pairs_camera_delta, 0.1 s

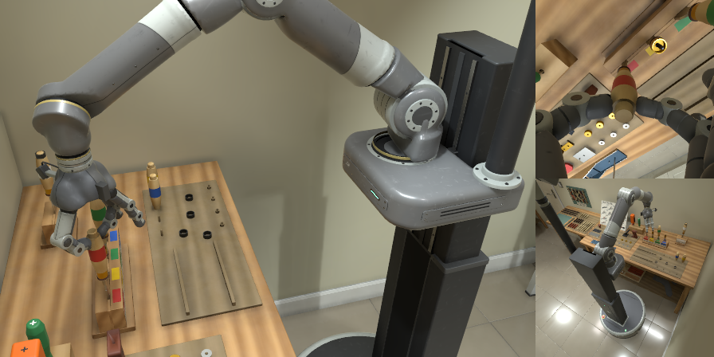R -341 122 997, 0 84 54, 48 -48 73, 22, tips 0 -24 158, 30 95 176, 0 21 160, -30 96 176. Base. Camera 1721, 1 -84 -54

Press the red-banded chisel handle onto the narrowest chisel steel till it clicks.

position x=+0 y=+1 z=+0 rotation rx=-0.1 ry=+0.0 rz=+0.0 grip=-15 thumb thumb_x=+0 thumb_y=+23 thumb_z=-15 index index_x=+0 index_y=+0 index_z=+0 middle middle_x=+0 middle_y=-36 middle_z=-26 ring ring_x=+0 ring_y=+0 ring_z=+0 | base forward=+0 left=+0 turn_left=+0.0
